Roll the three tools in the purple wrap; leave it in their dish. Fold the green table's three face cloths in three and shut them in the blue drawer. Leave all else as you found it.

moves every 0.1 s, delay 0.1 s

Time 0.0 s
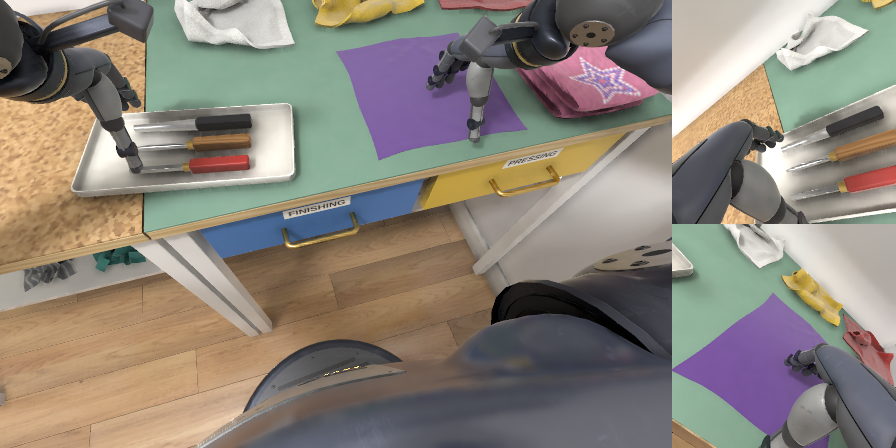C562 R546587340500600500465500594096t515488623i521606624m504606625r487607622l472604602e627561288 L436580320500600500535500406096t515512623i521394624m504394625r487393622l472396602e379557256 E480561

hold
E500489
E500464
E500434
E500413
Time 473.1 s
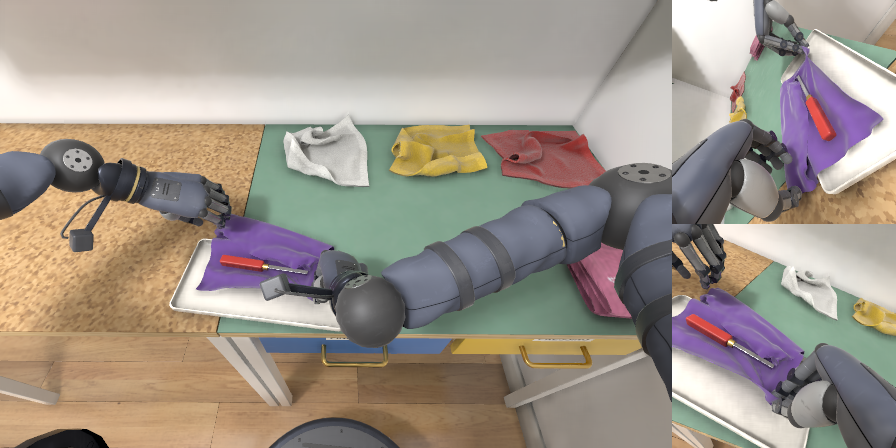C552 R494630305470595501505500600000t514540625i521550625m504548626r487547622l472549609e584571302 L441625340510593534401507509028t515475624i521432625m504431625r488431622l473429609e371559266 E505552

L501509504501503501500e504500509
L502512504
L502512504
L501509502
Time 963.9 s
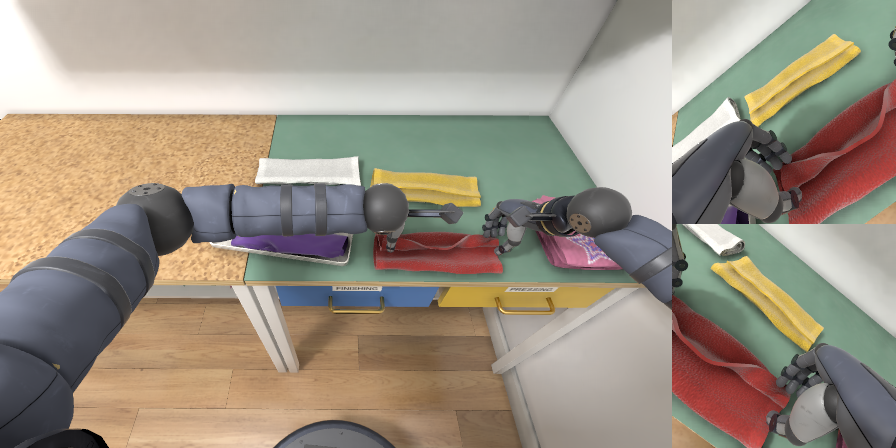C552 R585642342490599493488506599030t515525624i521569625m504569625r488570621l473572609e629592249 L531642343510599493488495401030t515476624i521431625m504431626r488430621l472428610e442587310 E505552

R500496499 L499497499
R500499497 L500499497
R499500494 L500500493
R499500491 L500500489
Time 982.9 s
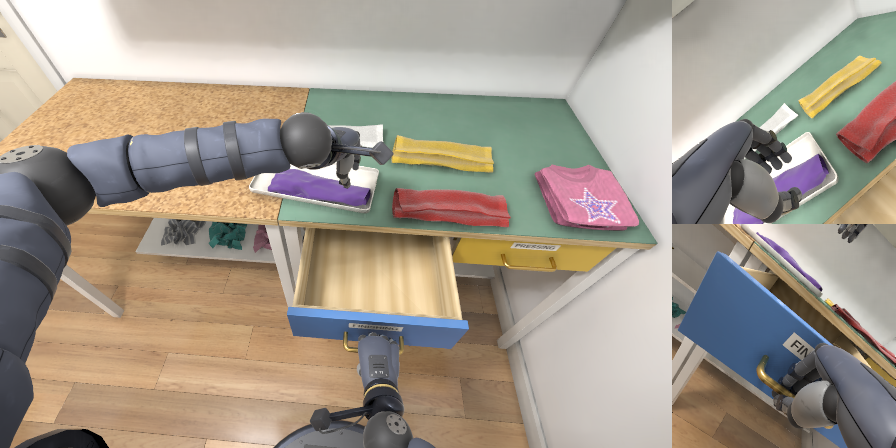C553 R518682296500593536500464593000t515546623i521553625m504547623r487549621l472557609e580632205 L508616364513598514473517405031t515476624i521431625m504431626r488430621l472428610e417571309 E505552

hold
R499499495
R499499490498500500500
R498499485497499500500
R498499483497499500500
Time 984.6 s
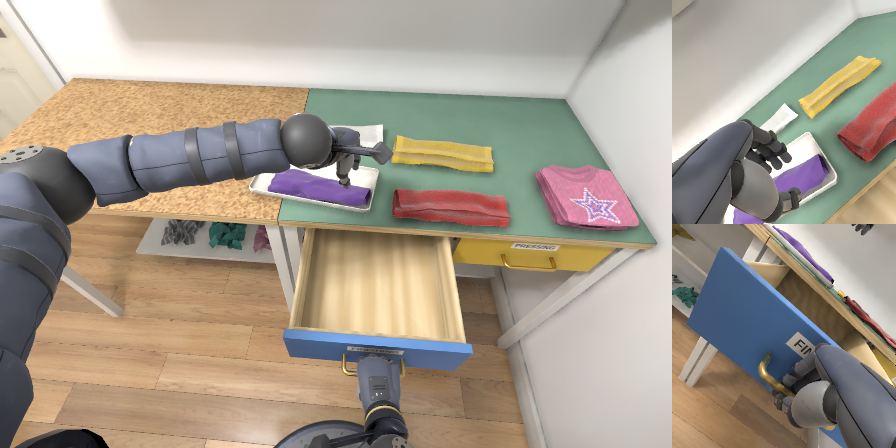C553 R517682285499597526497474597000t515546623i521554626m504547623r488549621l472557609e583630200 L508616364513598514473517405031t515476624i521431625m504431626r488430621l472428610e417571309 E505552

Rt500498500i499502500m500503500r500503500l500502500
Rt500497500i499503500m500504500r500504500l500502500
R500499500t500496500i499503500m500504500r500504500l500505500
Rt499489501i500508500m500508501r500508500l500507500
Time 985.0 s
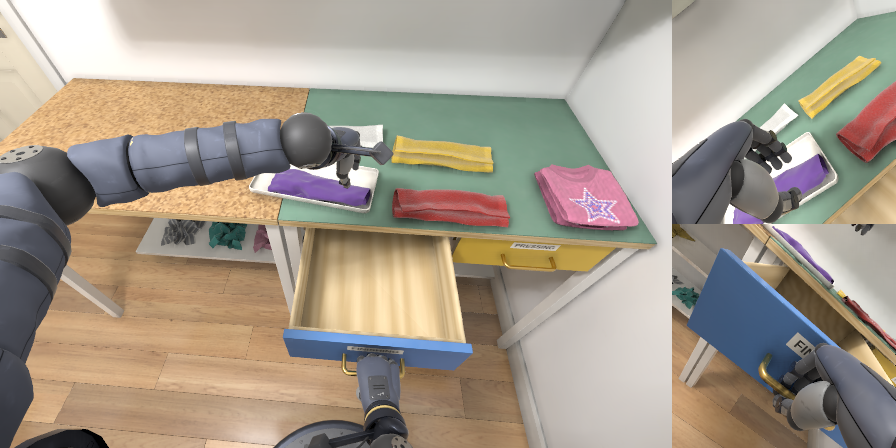C552 R517682285499597526497474597000t516543623i520558626m504551623r488553621l472560609e583630201 L508616364513598514473517405031t515476624i521431625m504431626r488430621l472428610e418571309 E505552

Rt499488502m500509501r500509500l500507500
Rm500512501r500510501
Rt500495500m500515502
Rt500497500m500517503r500504501
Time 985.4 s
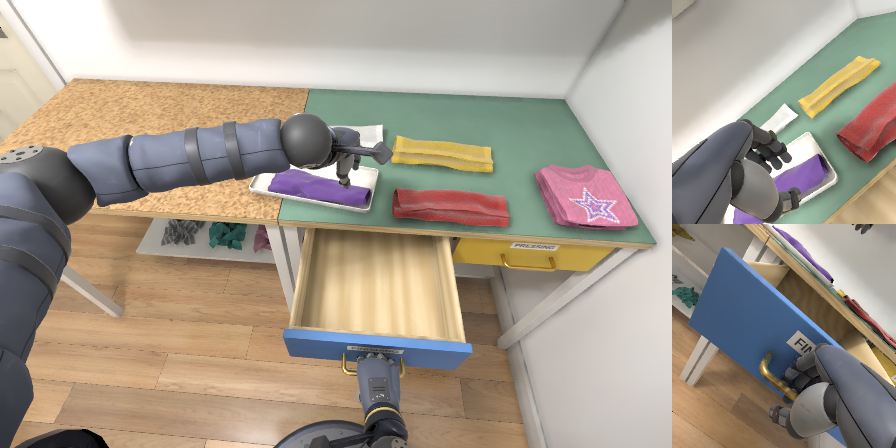C552 R517682284499597526498474597014t515531624i520564626m504556623r488564622l473567609e583630200 L508616364513598514473517405031t515476624i521431625m504431626r488430621l472428610e417571310 E505552

Rm500517503
Rm500515502
Rm500512502
hold
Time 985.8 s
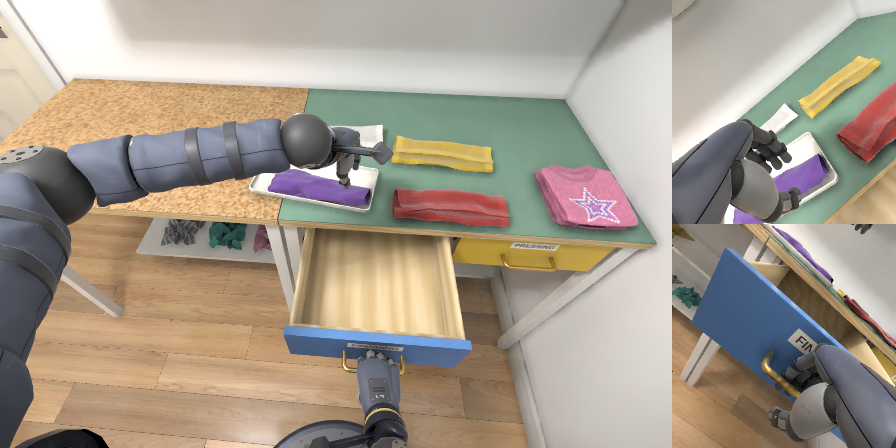C552 R517682284499597526498474597021t515529624i521565626m504565625r488565622l472567609e583630200 L508616364513598514473517405031t515476624i521431625m504431626r488430621l472428610e417571310 E505552

Ri501499499
R500496503m500509502
R500492500499500500500m500508502
R500488498m500507501
R500486496498499500500i500497499m500504500
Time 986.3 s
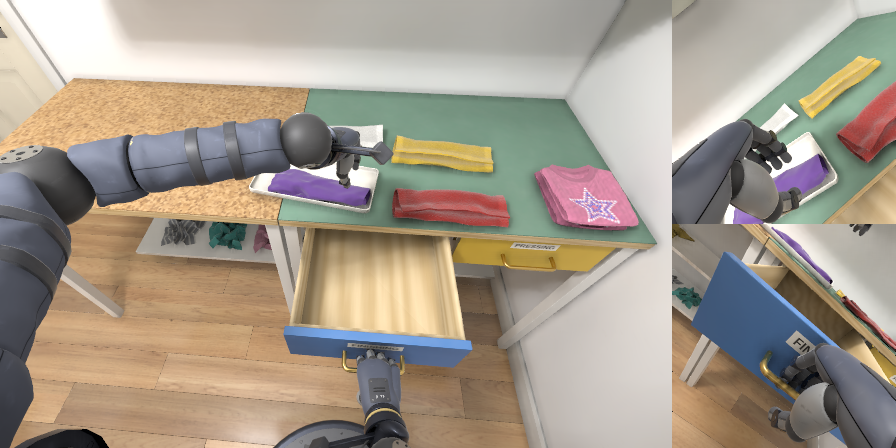C552 R517681283499597526498474597024t515529624i522567626m504570627r488566622l472567609e583629200 L508616364513598514473517405031t515476624i521431625m504431626r488430621l472428610e417571309 E505552

R500485495498499500500i499494499m500502500r500497499
R500485495498500500500m500501500
R501485497497499500500i499493499m500495499r500499499
R502483500496498501500i500499500m500493499
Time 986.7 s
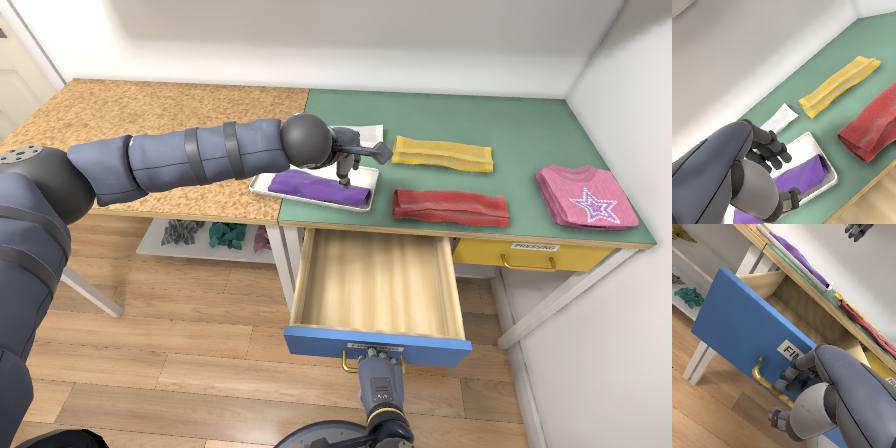C552 R517673282498597522497478597022t515529624i521562625m504571626r488564622l472567609e584629199 L508616364513598514473517405031t515476624i521431625m504431626r488430621l472428610e417571310 E505552

R506482502495497502500i500502500e512499509
R510481503494496502500e517498512
R511479503494496502500m500499500e517497512
R511478504495496502500e516498512
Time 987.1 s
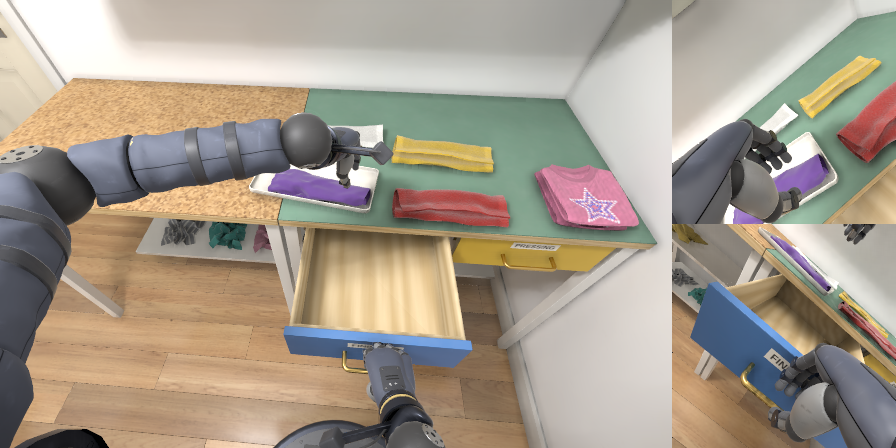C552 R520665282495599514492486599020t515529624i521564625m504565625r488565621l473567609e590628203 L508616364513598514473517405031t515476624i521431625m504431626r488430621l472428610e417571309 E505552

R512478506496496501500e514498514
R513478510497497500500e512499517
R514479512497498500500
R516482515498499500500
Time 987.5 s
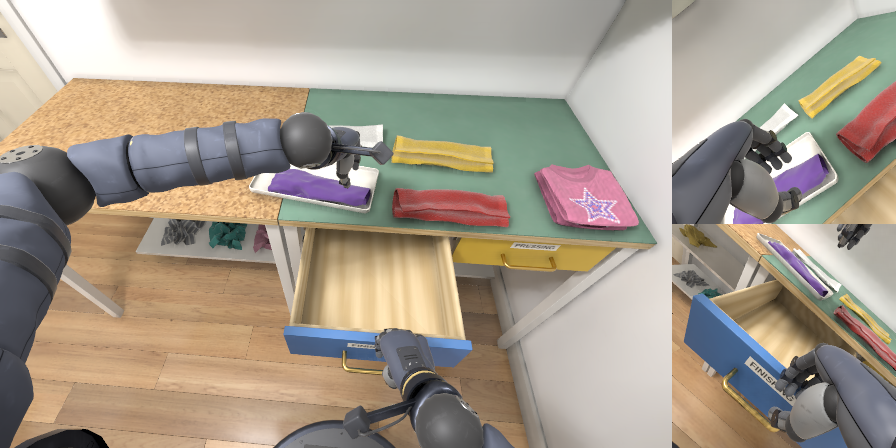C552 R526655286493599508487491599020t515529624i521564625m504565626r488565621l473567609e596627210 L508616364513598514473517405031t515476624i521431625m504431626r488430621l472428610e417571309 E505552

R519486518499499500500
R522490521501499500500
R524492525502500501500
R526494528502500501500
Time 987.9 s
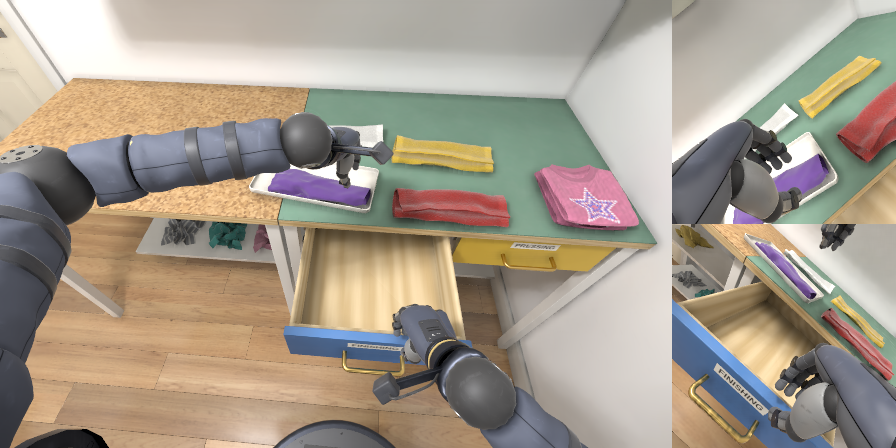C552 R534651294493599509486491599020t515529624i521564625m504565626r488565621l473567609e601625215 L508616364513598514473517405031t515476624i521431625m504431626r488430621l472428610e417571309 E505552

R528494530503500501500
R528494530503500501500
R527493529
R526492529502500500500
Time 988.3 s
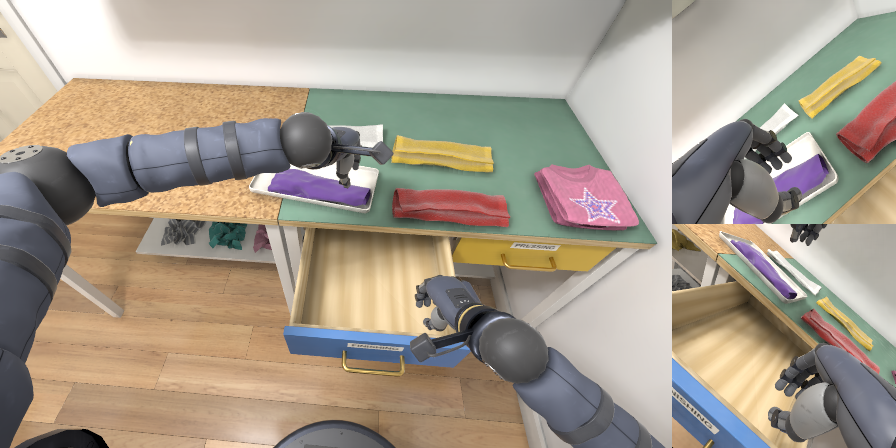C552 R547648308491599512486487598020t515529624i521564625m504565626r488565621l473567609e612618223 L508616364513598514473517405031t515476624i521431625m504431626r488430621l472428610e417571309 E505552

R525491529503500500500e516486514
R524490528e515486514
R524489527502501501500e513487514
R524489527502501501500e511489513
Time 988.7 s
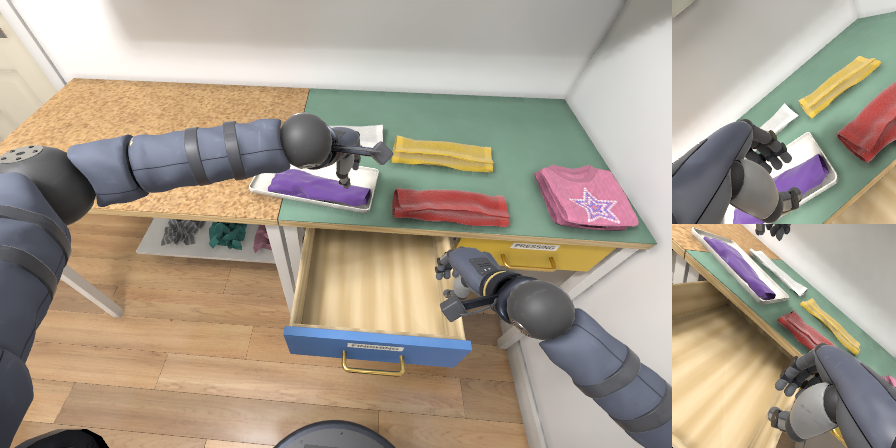C552 R557644321490598515487484598020t515529624i521564625m504565626r488565621l473567609e618613229 L508616364513598514473517405031t515476624i521431625m504431626r488430621l472428610e417571309 E505552

R518492521502500500500
R509496510
R502499502
hold
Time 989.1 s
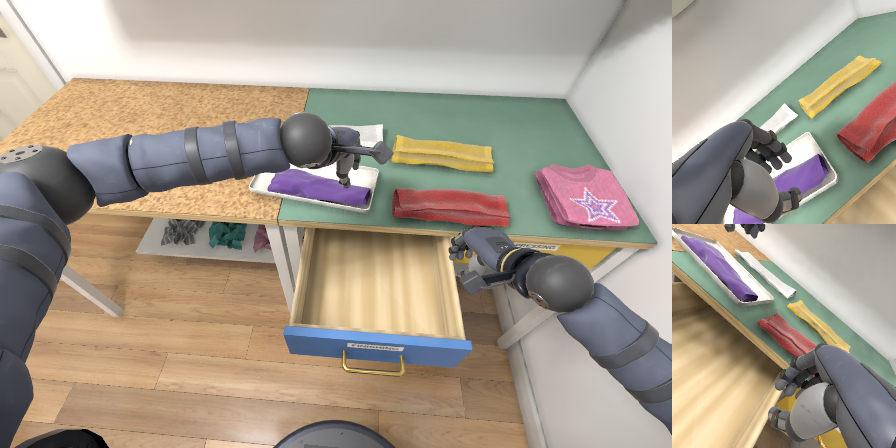C552 R562641327490598517487482597020t515529624i521564625m504565626r488565621l472567609e620610232 L508616364513598514473517405031t515476624i521431625m504431626r488430621l472428610e417571309 E505552

hold
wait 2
R499500500
hold
hold
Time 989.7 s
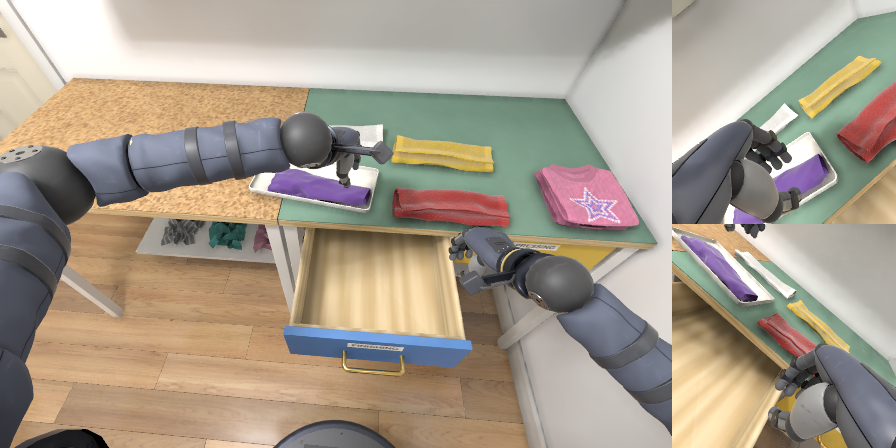C552 R562641327490598517487482597020t515529624i521564625m504565626r488565621l472567609e620610232 L508616364513598514473517405031t515476624i521431625m504431626r488430621l472428610e417571309 E505552

hold
R515496511t500491500i500509501m500508500r500509500l500509500 L513506500t500504500i500496500m500496500r500496500l500496500
R529492522t500488500i500512501m500512500r500511500l500512500 L526511500501500501500
R535491527500500499500i500510500r500510500 L531514500t500503500
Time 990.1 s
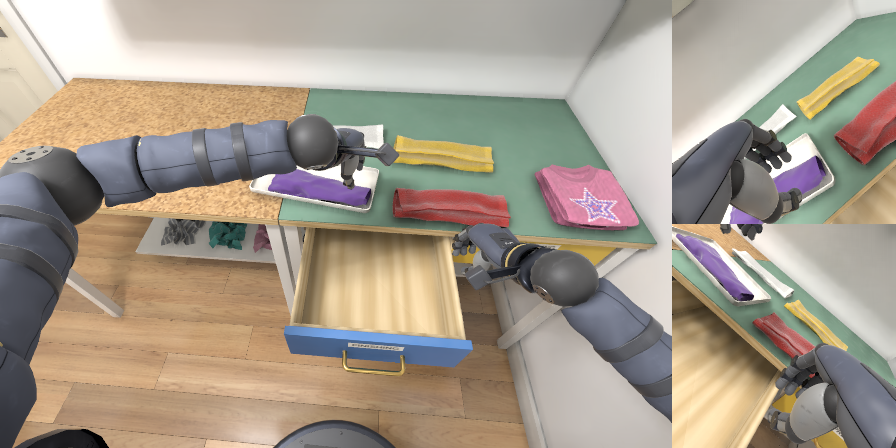C552 R568640332491598517487482597035t515522624i521572626m504572626r488572621l472575610e623607234 L514618364513598515473518405036t515479624i521428625m504428626r488427622l472425610e423573311 E505552

R533493526 L529514500501500501500
R529494524 L526513500
R525494523 L524513500501500501500e526505503
R521496522 L523514500e525505502
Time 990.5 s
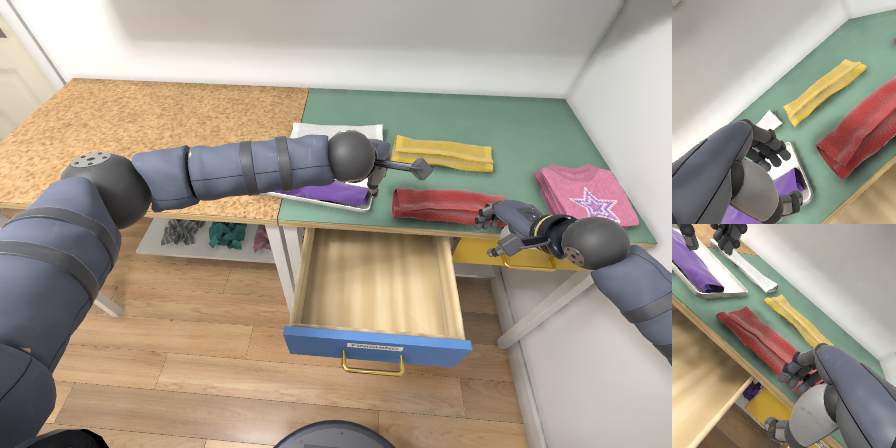C552 R581637343491598517486482597044t515518624i521576625m504577626r488577621l473579609e625602240 L526624364511598515472518406038t515480624i521427625m504427626r488426622l472424610e435577313 E505552

R518498521500501499500 L523514501501500500500e524507501
R515500519 L522515501501500500500e523507500
R511500518 L520514501501500501500
R509502517501500499500 L518514501
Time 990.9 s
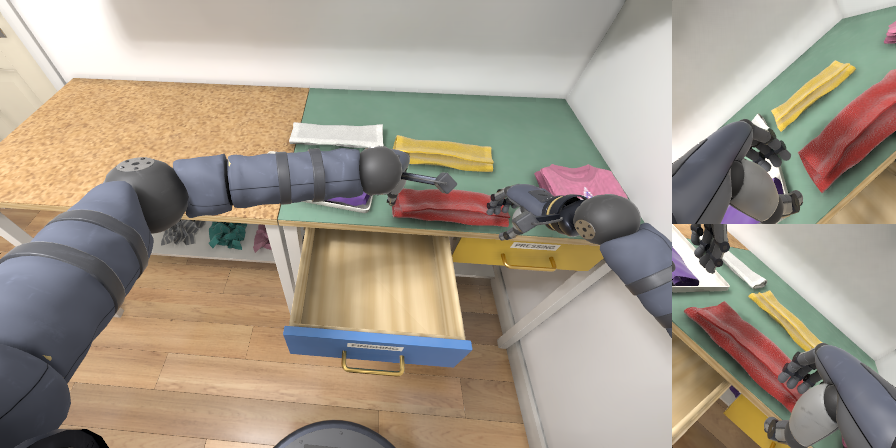C553 R588637351492598516487483598044t515517624i521576625m504577626r488577621l473579609e624602245 L535630365510598516472519406038t515480624i521427625m504427626r488426622l472424610e445579313 E505552

R508504517 L517515501
R508505516500500499500 L517515502501499500500
R506506515 L516515502
R504508514 L514515502
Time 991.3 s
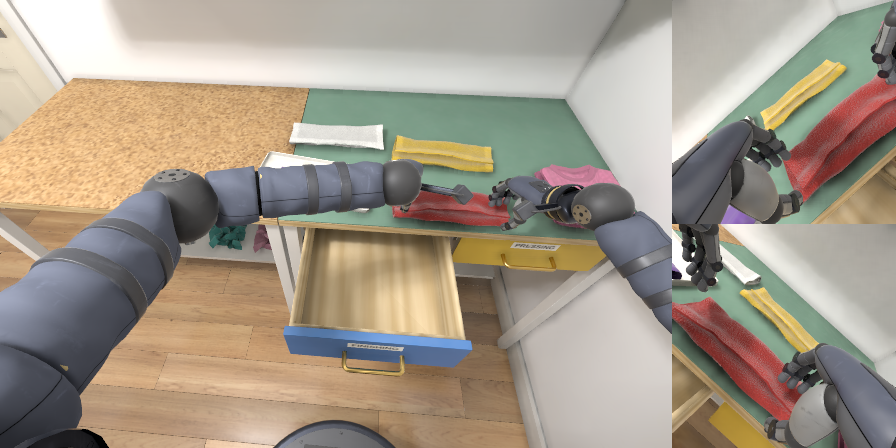C552 R591638358493598517487483598044t515517624i521576625m504577626r488577621l473579609e622602249 L542636366509598517473519406038t515480624i521427625m504427626r488426622l472424610e452582312 E505552

R502509512 L512514502
R501505507 L507509501501500501500
L502503500
R500499500501500499500
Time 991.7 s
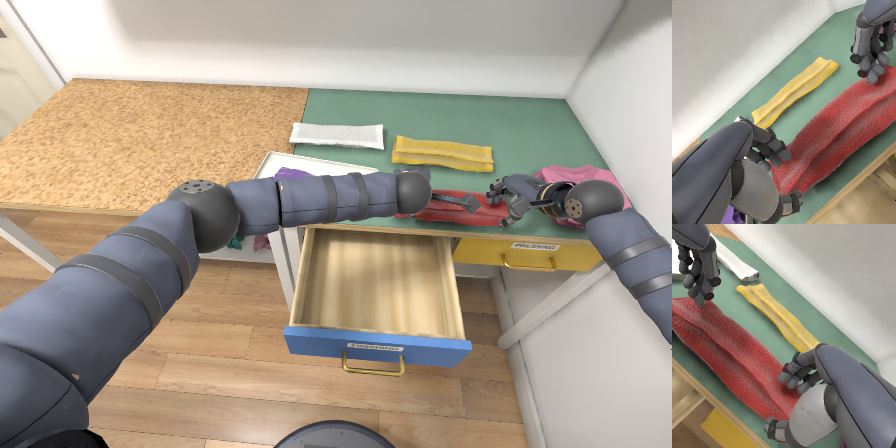C553 R592642362493598517487483598044t515517624i521576625m504577626r488577621l473579609e619603253 L546641366508598518473519406038t515480624i521427625m504427626r488426622l472424610e459585310 E505552

hold
R500500500
hold
hold
R499505501499500500500t500497500i500503500m500503500r500503500l500503500 L500504501499500500500t500503500i500497500m500497500r500497500l500497500
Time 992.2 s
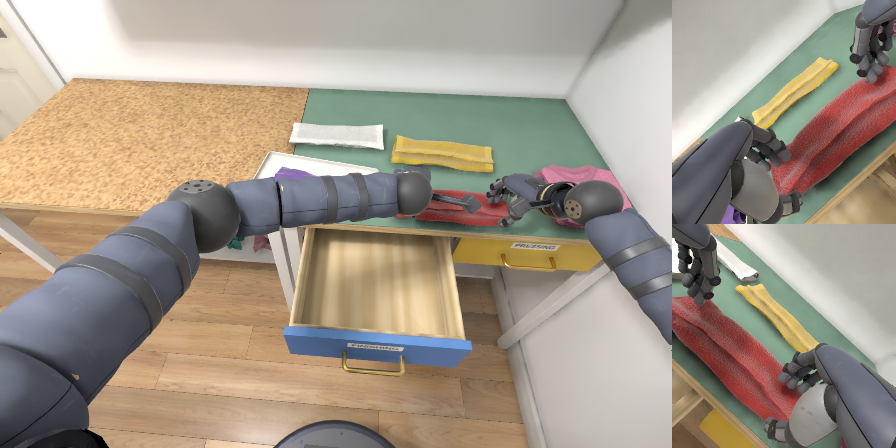C552 R592641362494598517487482597044t515517624i521576625m504577626r488577621l473579609e619604253 L546641366508598518473520406038t515480624i521427625m504427626r488426622l472424610e458585310 E505552

R499509502 L501509502
R500510502 L501511502499500500500
R500510501499500500500 L500510502499500500500
R500509500 L500509500
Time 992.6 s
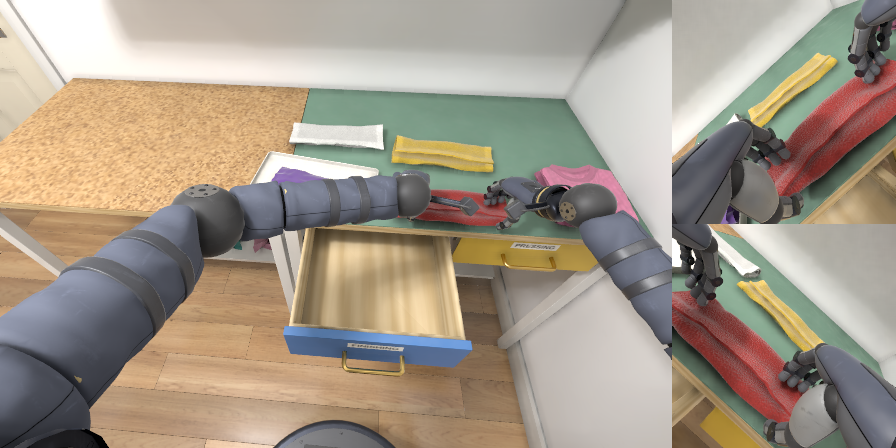C553 R592645363494598516487483598049t514515624i521579625m504580626r488579621l473582609e618604254 L546645367508598516473518406043t515482624i521424625m504424626r488424622l472421610e460586309 E505552

R499507501 L500508499
R499506500 L500507500
R500506500 L500505500
R501506500 L500505500e501499500
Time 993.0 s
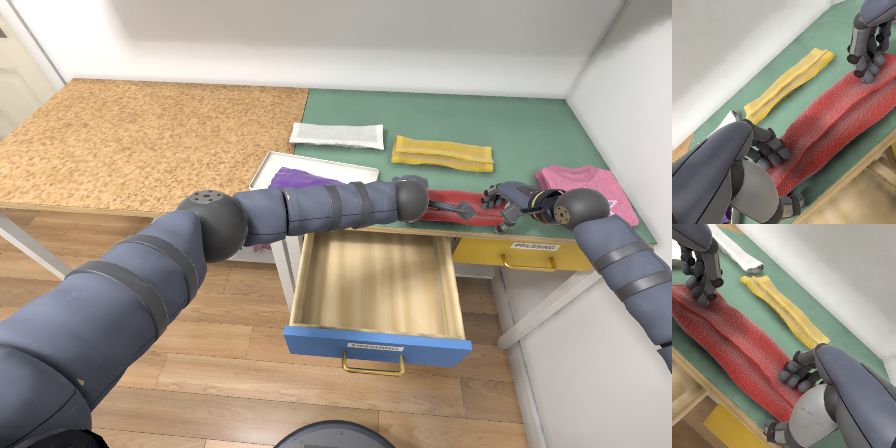C552 R592649363494599516486484598050t514515624i521579625m504580626r488579621l473582609e617606254 L546648367508598516473518405044t515482624i521424625m504424626r488423622l472421610e461588308 E505552

R500505500 L500504500
L500504500
Rt501499500 L500504501
hold
Lm501500500
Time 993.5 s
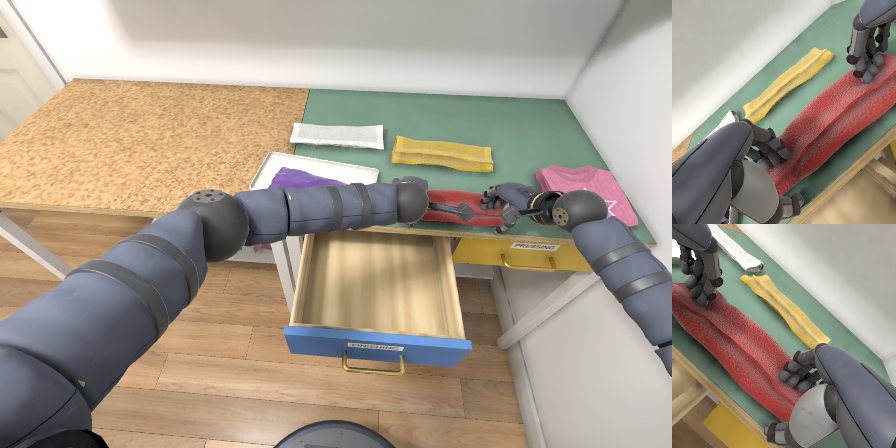C552 R592649364494599516486483598050t514515624i521579625m504580626r488580621l473582609e617606255 L547649367509598516473518406044t515482624i521424625m504424626r488423622l472421610e461588309 E505552

R500504500t501504500i500496500m500495499r500496500l500497500 Lt501496501i500504500m501505500r500504500l500502500
R500504500501500500500t501505500i500495500m500495500r500495500l500496500 L500503501501500500500i500505500r500505500l500503500
R500504500502500500500i500495500m500495500l500496500 L500503500502500500500t501495500i500505500m500506500r500505500l500503500
R500504500502500501500i500495500m500495500r500495500l500496500 L499504500503500499500t500494500i500505500m500506500r500505500l500503500
R501504500502500501500t501505500i500495500m500495500l500496500 L499504501503500499500i500505500m500506500r500505500l500503500
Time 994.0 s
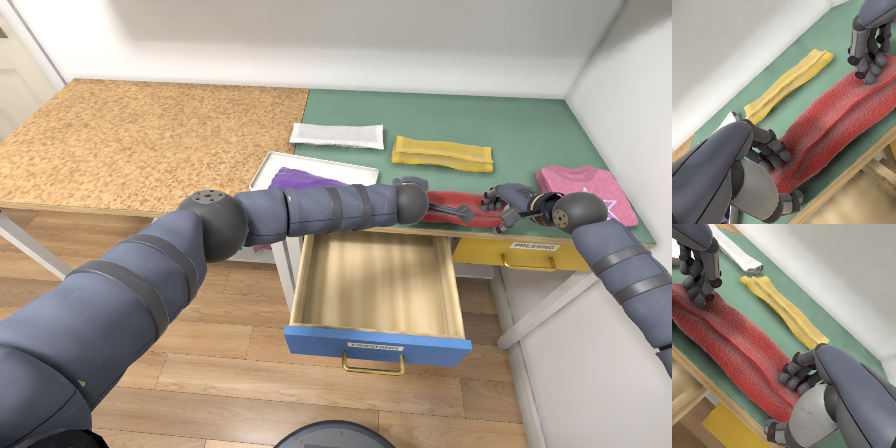C552 R592649363494598518486481597043t514516624i521574625m504574625r488574621l473577609e617606254 L547649367509598519473521406034t515478625i521429625m504430626r488429622l472425610e461589309 E505552

R500504500503500500500i500495500m500495500r500496500l500496500 L499504501503500499500t500495500i500505500m500506500r500505500l500504500
R500505501503500500500t501500500i500495500m500495500r500496500l500496500 L500504501503500499500t500495500i500506500m500506500r500505500l500504500
R500505501503500501500i500495500m500495500r500496500l500496500 L500504500504500499500t500495500i500506500m500506500r500505500l500504500
R500506500504500501500i500495500m500495500r500496500l500496500 L500504500505500499500t500495500i500506500m500507499r500505500l500505500
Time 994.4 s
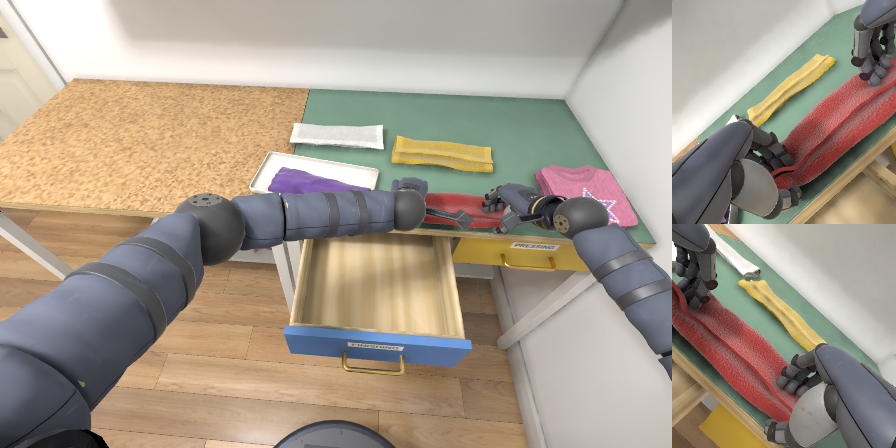C552 R592648363493597522487477596038t514515624i521568625m504568625r488569621l473571609e618607252 L547649367511596524473526407021t515472625i521436626m504436626r488436622l472430610e460590308 E505552

R500506500505500501500i500495500m500495500r500496500l500495500 L499504500505500499500t500495500i500506500m500507499r500505500l500505500
R501506500505500501500i500494500m500495500r500496500l500495500 L499504501505500499500t500494499i500507499m500507499r500505500l500506500
R501507500505500501500i500494500m500495500r500496500l500495500 L499504501505499499500t500494499i500507499m500506499r500505500l500506500
R500507500506500501500i500494500m500494500r500496500l500495500 L499504501504499499500i500507499m500506499r500505500l500506500
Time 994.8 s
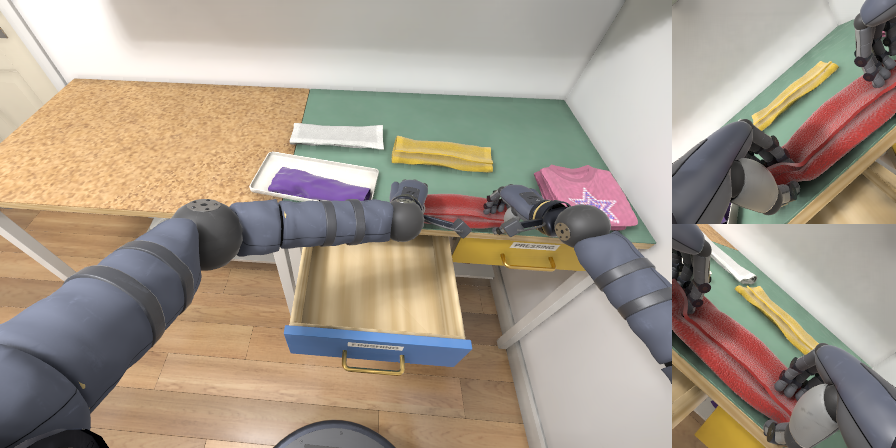C552 R592648363492595529487470595033t515514624i521561626m504562626r488564621l473565609e618608249 L547649367513594531473534410011t516468625i521442626m504442626r488442622l472437610e459592308 E505552

R500508500506500501500i500494500m500494500r500496500l500495500 L499504501502500499500t499495500i500506500m500506500r500505500l500506500
R500509501504500501500i500494500m500494500r500496500l500495500 Lt500499499i500506499m500507499r500506500l500506500
R500509502502500500500i500493499m500494499r500496500l500494500 L500504502500500500500i500508499m500505499r500506500l500506499
R500510502501500500500i500493499m500494499r500496500l500494500 Lt500499499i500508498m500502498r500506499l500506499
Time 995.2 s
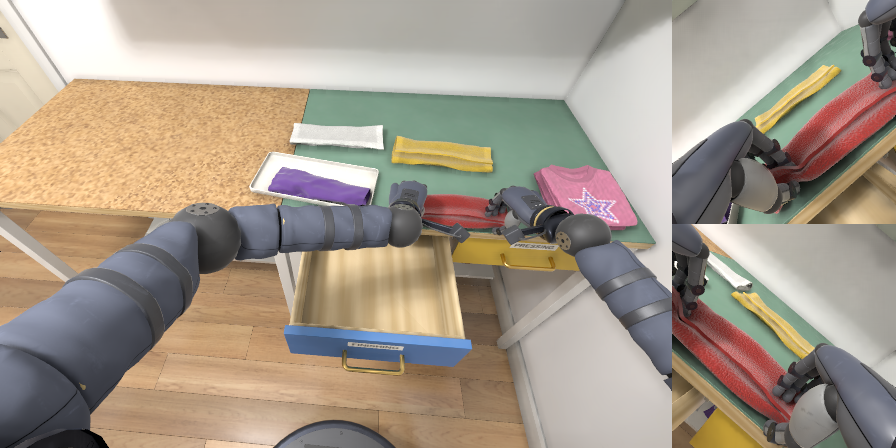C552 R592648363492594534487465593025t515514624i521554626m504555626r488559621l473559609e618609247 L547649368514593534474536411009t516469625i521446626m504445627r487448622l472445609e458593308 E505552

Ri500494499m500494499r500496500l500494500 Lm500503498r500505499l500506500
Ri500495499m500495500r500496500l500494500 Lt500490498i499505498m500505498
Rm500495500r500496500l500494500 Lt501481495i499507497m500507498
Rt501510500m500499499r500492500 Lt502476492i498511495m500508497
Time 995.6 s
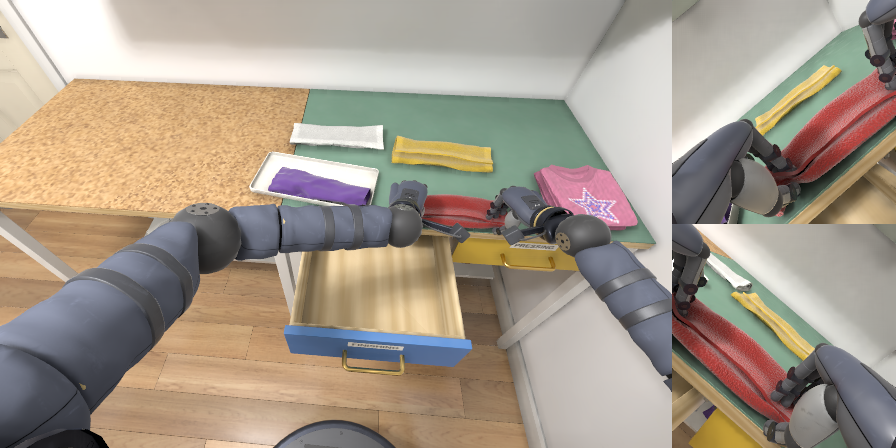C552 R592648363492594534487465593019t514514624i521548625m504549626r488554621l473551610e618609247 L547649368514593534474537411006t516469625i521450625m504447626r487452622l472450609e458593308 E505552

Rt501519498i499495498m500497498 Lt502476492m501508496
Rt502527495i499491496m500496497 Lm501508496
R500509503t502525495i499490496m500494498
Rt501518495i499490495m500494498
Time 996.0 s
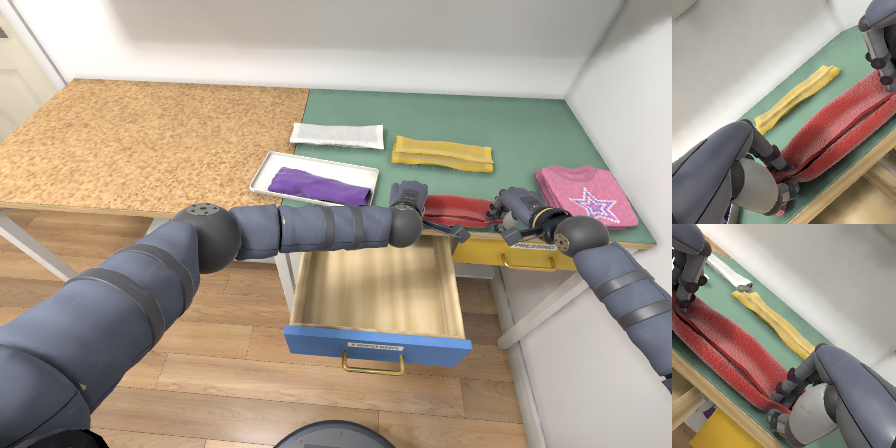C552 R592648363492593535487464593005t516527623i522546624m504548625r488547621l473549610e618609247 L547649367514593534473536411005t515468625i519450625m504447626r487452622l472451609e458593307 E505552

Rt501519495m501493498 Lm501508497
Rt501520495
Ri496491496 Li500512495
Lt502476492m500508496
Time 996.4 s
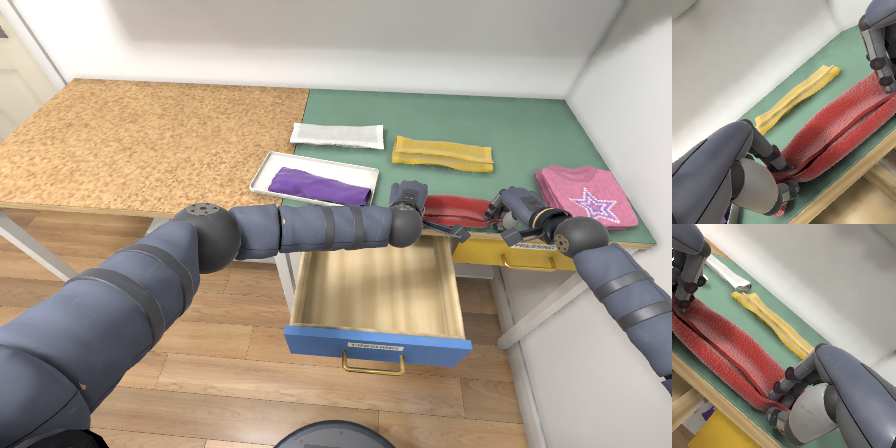C552 R592648363492593535488464592004t517528624i524547624m505547626r488547621l473549610e618609247 L547649367514593534474536411004t515468625i519450625m504448626r487452622l472451609e458593307 E505552

hold
Rt500520494
hold
hold
R500504500 L499502502
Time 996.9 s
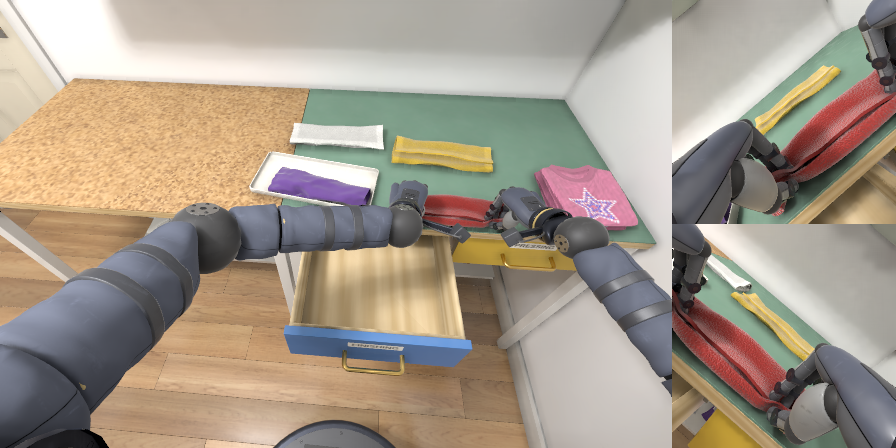C552 R592648363492593536487464592004t517528624i523547625m505547626r488547621l473549610e618609247 L547648367514593534473537411004t515466624i519448626m503447626r487453622l472451609e458593307 E505552

R500500500500500500500 L498499502
R501497500 L498496502500499500500
R501494500 L499493501
R500491500501500500500 L499490501501500500500e498493504
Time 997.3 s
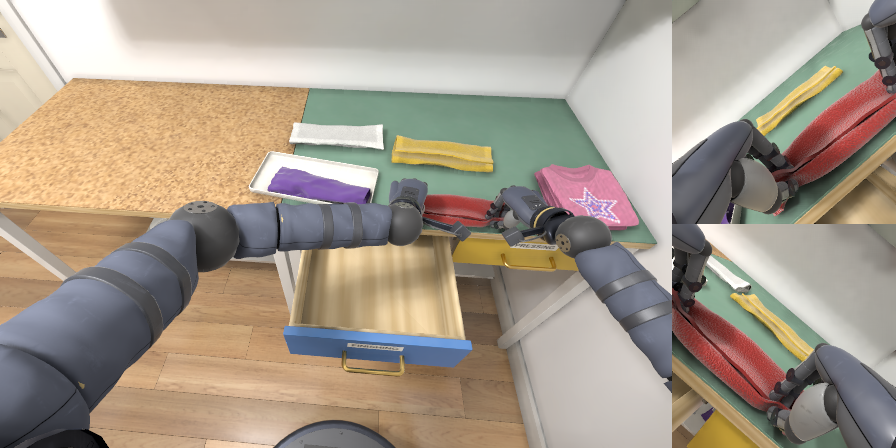C552 R592647363492593535487464592003t516529624i523547625m505548626r488547621l473549610e618609246 L546646367514593534474537411003t515466624i519447626m503448626r487453621l472451609e457592307 E505552

R500489500 L499488500i501515494
R501488500501500500500 L499488500m501508496
R501486500 L499487500
R500485501 L499486501
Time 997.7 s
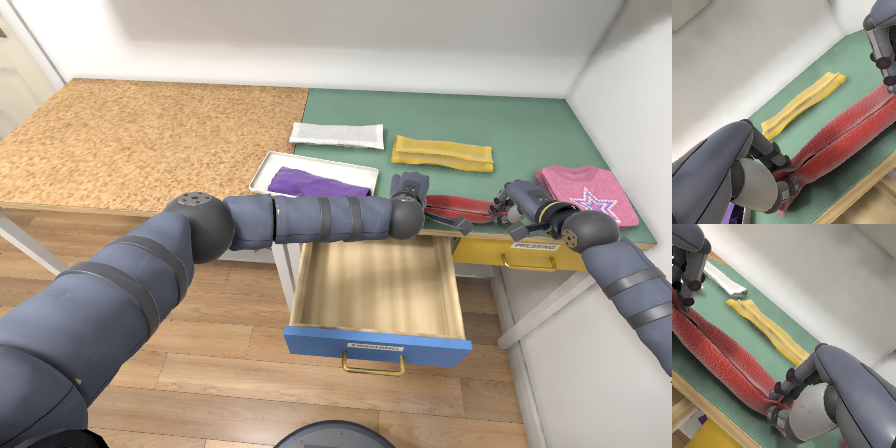C552 R592641363492593537488462592003t516529624i523547625m505547626r488547621l473549610e619607245 L546641367514593535474537411003t516466624i520447626m503448626r487453621l472451609e456589309 E505552

R500485501 L500485501
R500484501 L500484501
R500484501 L499484500
R501489501 L499489500
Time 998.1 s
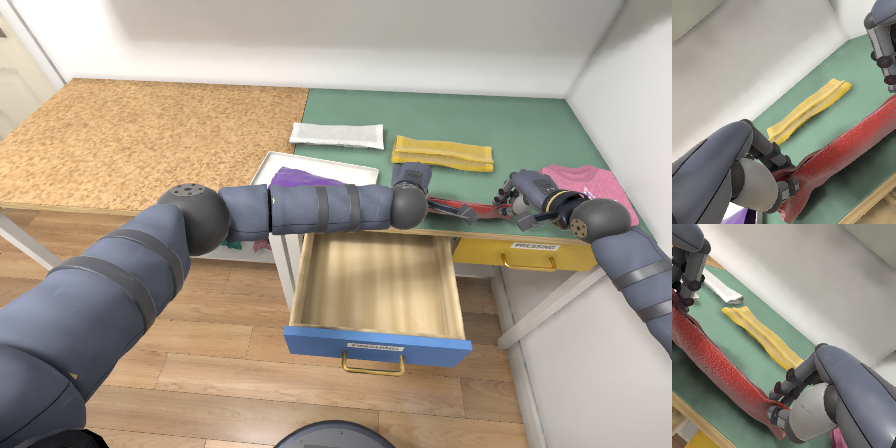C552 R592635363492593537488462592003t516529624i523547625m505547626r488547621l473549610e621605246 L546634368514593535474537411003t516466624i520447626m503448626r487453621l472451609e454586310 E505552

L500495500
R500499500
hold
hold
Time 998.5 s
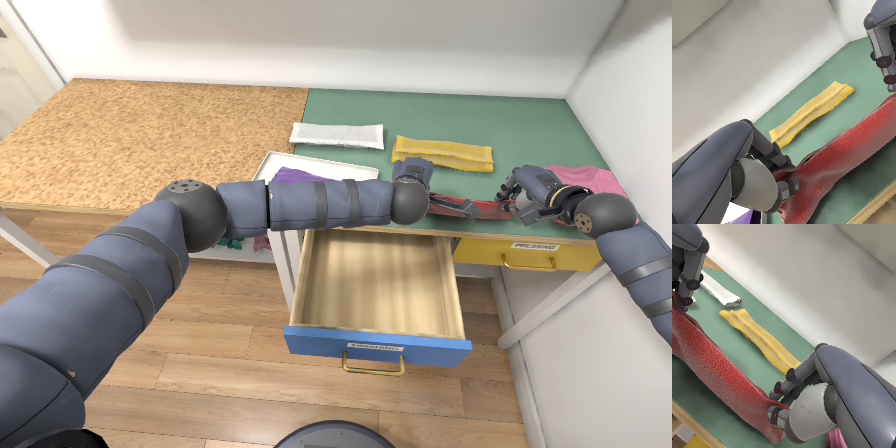C552 R592633363492593537488462592003t516529624i523547625m505547626r488547621l473549610e621605247 L546633368514593535474537411003t516466624i520447626m503448626r487453621l472451609e454585310 E505552

hold
hold
R499489498 L498489498e497492503
R498479496 L497480495e494488505
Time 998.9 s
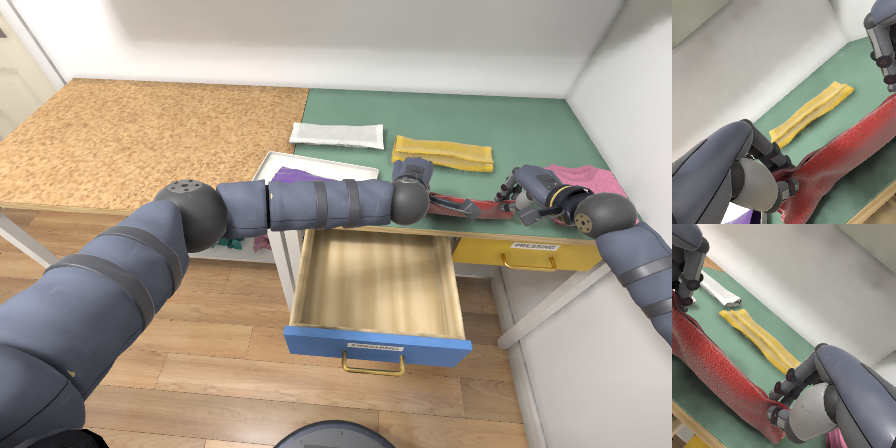C553 R592632363491593537488462592003t516529624i523547625m505547626r488547621l473549610e621605246 L546632367514593535474537411003t516466624i520447626m503448626r487453621l472451609e454584311 E505552

R496481493 L495482492e492491504
R493490489 L493490489
R488496483 L488496484
R484499478 L483499478
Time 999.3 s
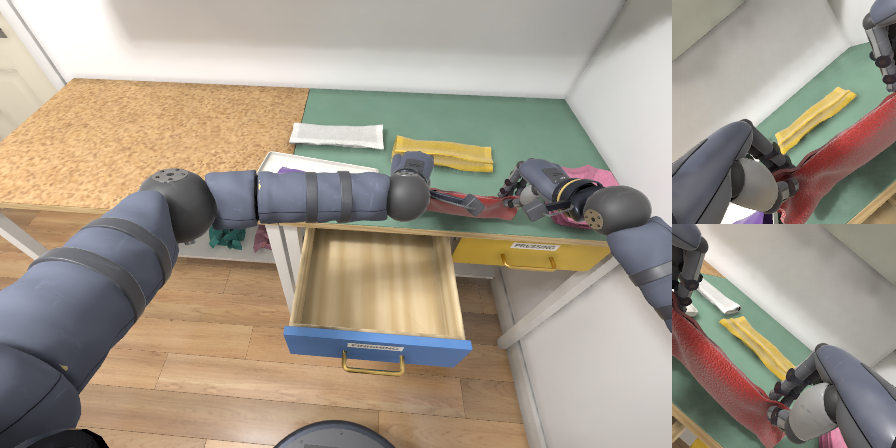C553 R589626358492593537488462592003t516529624i523547625m505547626r488547621l473549610e623604244 L542626362514593535474537411003t516466624i520447626m503448626r487453621l472451609e449582312 E505552

R479500474 L479500474
R476500474 L477500474e475503498
R475501479 L475501479e475500498
R475502484 L475502484e475501497
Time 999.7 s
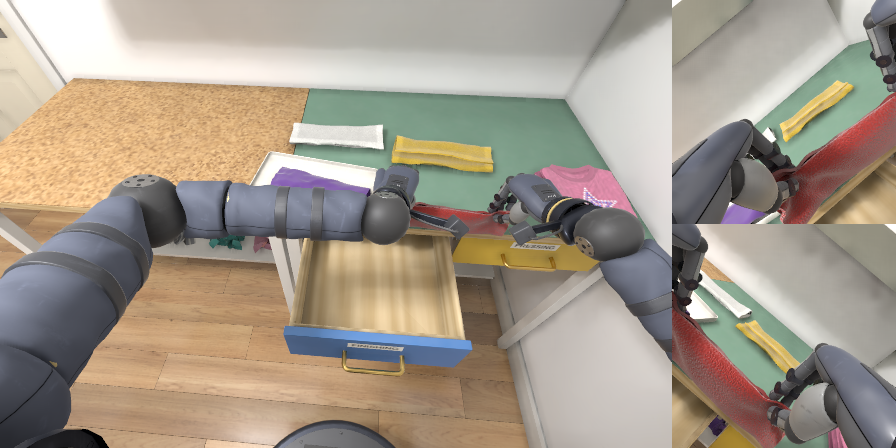C552 R581627349492592537488462592003t516529624i523547625m505547626r488547621l473549610e623606238 L534626353514593535474538411003t516466624i520447626m503448626r487453621l472451609e441584311 E505552

R473505488499500500500 L473506488499500500500e474501496
R471509490498500500500 L471510490498500500500
R469513492 L469513492498500501500
R469516493498499500500 L469516493
